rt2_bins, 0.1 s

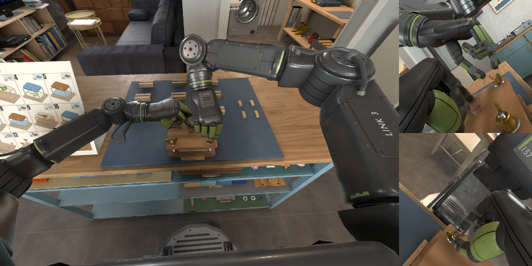R 389 -59 116, -1 -1 -100, -98 -20 1, 7, tips 15 31 124, 15 62 126, 6 44 74, -10 40 66, -22 39 59. L 438 5 101, 0 -72 -70, 1 70 -72, 0, tips 21 -44 81, 17 -50 125, 7 -44 74, -10 -41 66, -22 -39 59. Base. Head -4 51. Camera 96 -4 481, 63 -4 -78, -7 -100 0

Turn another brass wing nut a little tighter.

0 128 128 124 128 128 125 235 128 128 128 128 128 128 128 128 128 128 128 128 128 128 128 128 128 128 128 128 128 255 128 128 128 128 128 128 128 128 128 128 128 128 128 128 128 128 128 128 128 128
